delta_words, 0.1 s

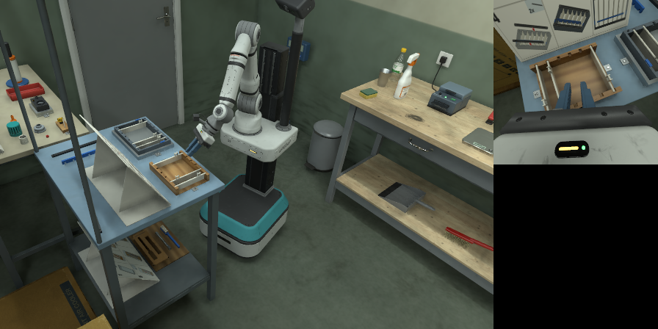R -180 965 1335, -62 74 -26, -40 -1 92, 18. Base. Camera 1071, 4 60 80, 100 -7 0

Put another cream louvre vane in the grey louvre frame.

R right 39 up 2 near 41 ccw 13 B500500500
